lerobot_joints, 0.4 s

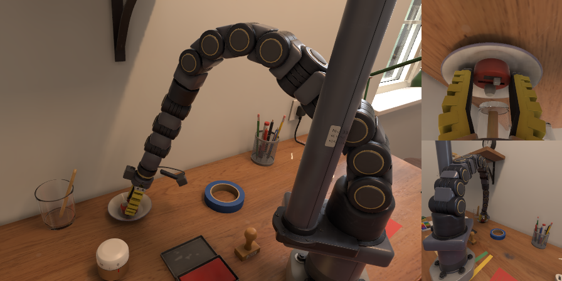R joints -75 20 3 25 63 4 -100, 92 467 36, -12 33 -93, -95 -31 1, 37. Camera -453 214 556, 87 11 -49, 18 -98 10
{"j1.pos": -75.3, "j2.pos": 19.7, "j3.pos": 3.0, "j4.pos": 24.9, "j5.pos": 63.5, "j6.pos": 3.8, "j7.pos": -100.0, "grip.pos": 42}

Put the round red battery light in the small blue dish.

{"j1.pos": -75.1, "j2.pos": 19.8, "j3.pos": 2.8, "j4.pos": 24.8, "j5.pos": 63.5, "j6.pos": 3.9, "j7.pos": -99.6, "grip.pos": 57}
